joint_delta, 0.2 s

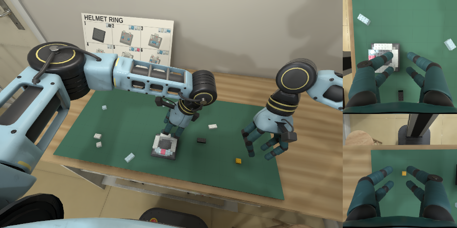R joints 89 56 -92 114 107 -98 -31, 354 -204 931, -37 1 -93, 1 100 1, 27, tips 19 -22 131, 19 21 131, -19 22 131, -19 -22 131. L joints 90 14 -102 96 -94 100 81, 414 68 880, 0 38 -93, 100 -1 -1, 27, tips 19 22 131, 19 -21 131, -19 -22 131, -19 22 131. Torso joints 666. Base. Head 10 53. Camera 127 12 1357, 58 10 -80, 17 -98 0

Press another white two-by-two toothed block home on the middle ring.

R500500500500500500500501t500500500i500500500m500501500r500500500 L491496491494489490501501t500499500i500500500m500500500r500500500 B500500500 E501500
